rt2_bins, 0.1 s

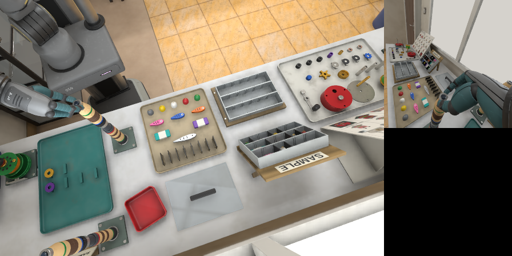R 481 75 1041, -18 47 -87, 93 37 1, 8, tips 14 24 104, 13 53 105, 6 37 55. Base. Camera 792 232 1419, -34 11 -93, 45 89 -6

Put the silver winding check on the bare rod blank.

0 128 128 128 128 128 128 225 128 127 128 128 129 128 128 128 128 128 128 128
